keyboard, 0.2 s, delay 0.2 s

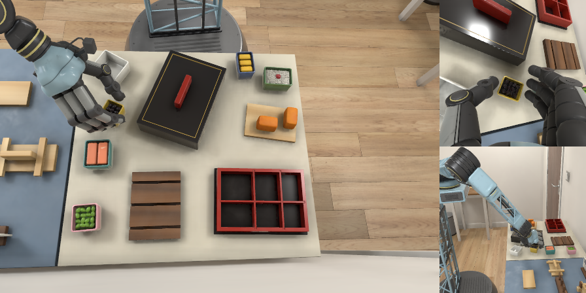R -202 647 310, 57 78 -27, -8 -27 -96, 57, tips 0 -41 176, 30 39 178, 0 39 178, -30 39 178. Camera 703, 7 94 32, 100 -7 0

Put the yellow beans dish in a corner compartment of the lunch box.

> x17 thumb 0 1 0 index 0 -1 0 middle 0 -2 0 ring 0 -2 0
